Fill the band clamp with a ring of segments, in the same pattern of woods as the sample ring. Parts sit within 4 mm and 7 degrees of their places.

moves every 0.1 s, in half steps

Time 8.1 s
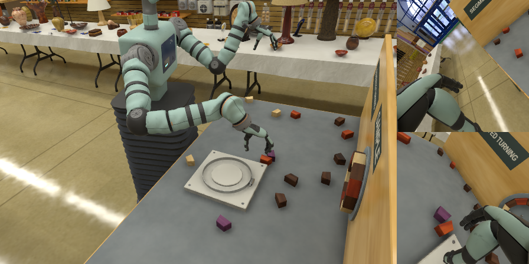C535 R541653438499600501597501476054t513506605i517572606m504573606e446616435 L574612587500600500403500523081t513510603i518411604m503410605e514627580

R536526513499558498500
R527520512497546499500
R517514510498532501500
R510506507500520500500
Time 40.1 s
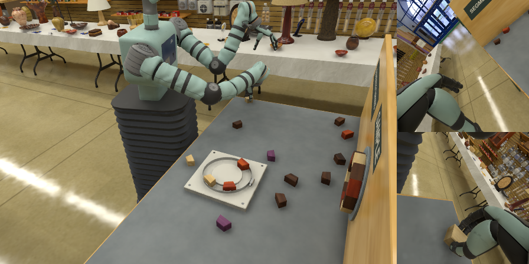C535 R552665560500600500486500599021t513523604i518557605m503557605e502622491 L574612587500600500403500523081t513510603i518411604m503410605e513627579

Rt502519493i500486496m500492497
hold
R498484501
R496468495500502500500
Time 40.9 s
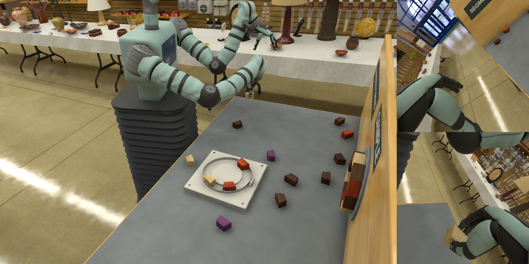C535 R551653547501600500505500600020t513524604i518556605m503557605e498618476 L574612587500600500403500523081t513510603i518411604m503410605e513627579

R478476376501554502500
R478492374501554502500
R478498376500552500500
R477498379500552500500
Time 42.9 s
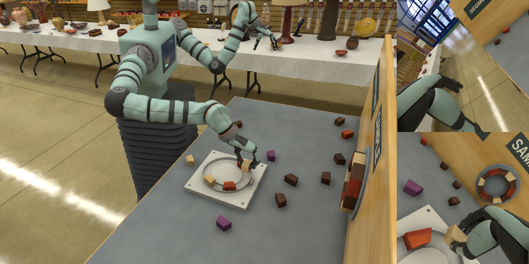C535 R528651416501600500590500456020t513524604i518556605m503557605e433593430 L574612587500600500403500523081t513510603i518411604m503410605e514627580

R495502483
hold
hold
hold
hold
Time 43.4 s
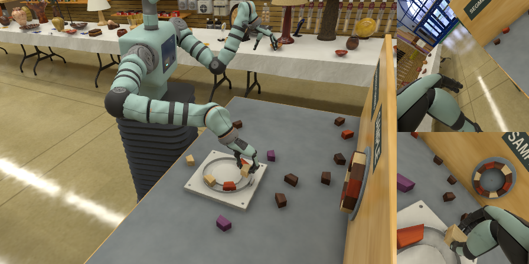C535 R527652414500600500588500452020t513524604i518556605m503557605e434594430 L574612587500600500403500523081t513510603i518411604m503410605e514627580

hold
R500496504
hold
R498496505
hold
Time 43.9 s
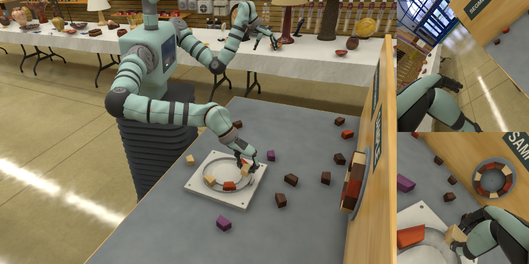C535 R527652414500600499588500453020t513524604i518556605m503557605e434594430 L574612587500600500403500523081t513510603i518411604m503410605e514627580

hold
R498514501502502499500
R498532501
R498532501500502500500
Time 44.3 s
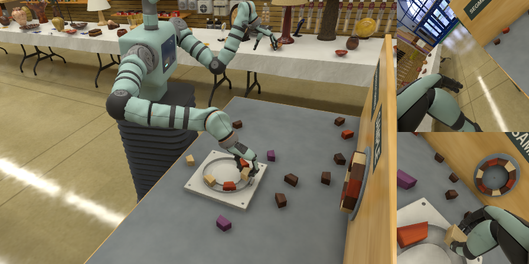C535 R527657414500600501588500452020t513524604i518556605m503557605e434596430 L574612587500600500403500523081t513510603i518411604m503410605e514627580

R499524503
R499516503
R499510503
hold
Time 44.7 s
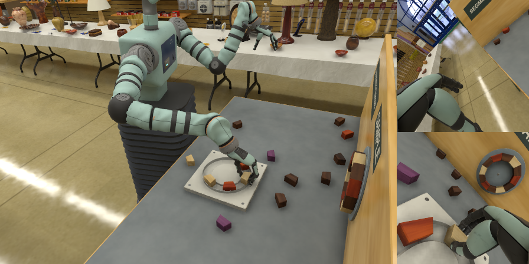C535 R528661414500600500587500451020t513524604i518556605m503556605e435599430 L574612587500600500403500523081t513510603i518411604m503410605e514627580

R498498501
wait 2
Rt501515496i499490497m501494498
Rt500505499i500497499m500498499
R499496503t500499500i500501500m500501500
Rt500499500
Rt500499500i500502500m500502500
Rt500498500i500502500m500503500
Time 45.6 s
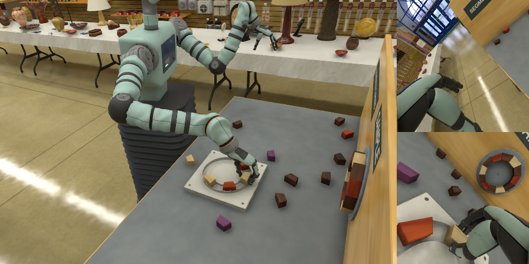C535 R528661414500600500587500451023t513522604i518557605m503558605e435599430 L574612587500600500403500523081t513510603i518411604m503410605e514627580

Rt500494500i500506500m500506500
Rt500490500i500508500m500508500
Rt500492500
hold
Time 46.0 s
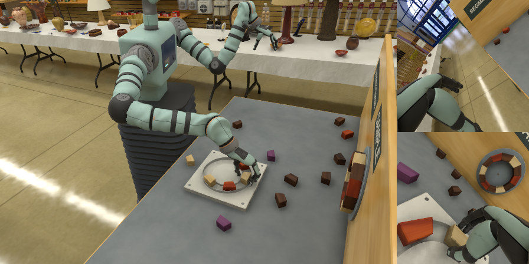C535 R528661414500600500587500451037t512515604i518564605m503564605e435599430 L574612587500600500403500523081t513510603i518411604m503410605e514627580

hold
Ri499501500
R499492503
R497476503
R500458500500498500500
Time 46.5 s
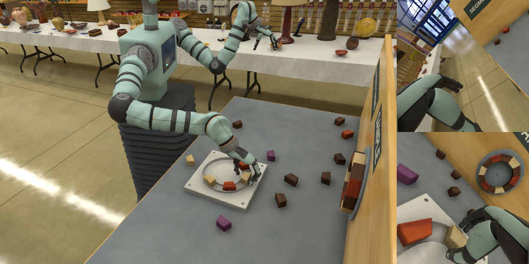C535 R528660414500600500587500451042t512512604i518566605m503567605e434598430 L574612587500600500403500523081t513510603i518411604m503410605e514627580

R520450485496486502500
R540454467491474504500
R561472449485460506500
R575492437481450506500
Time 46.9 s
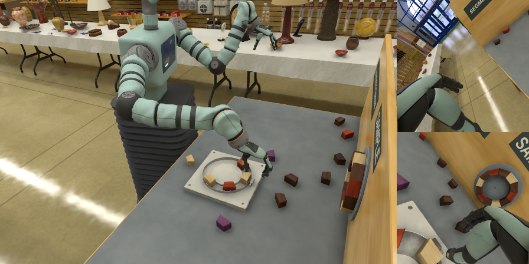C535 R534651408498600496593500465042t512512604i517567605m503567605e443600431 L574612587500600500403500523081t513510603i518411604m503410605e514627580

R572518440479452503500
R560538452481460502500
R542536466485470500500
R526526480489480500500
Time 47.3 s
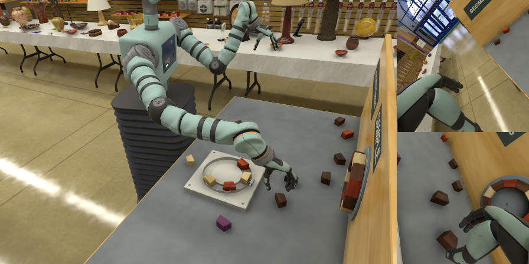C535 R550657394500598482600500500042t512512604i517567605m503567605e465608439 L575612587500600500403500523081t513510603i518411604m503410605e514627579

R511512491493490499500
hold
R497498503
hold
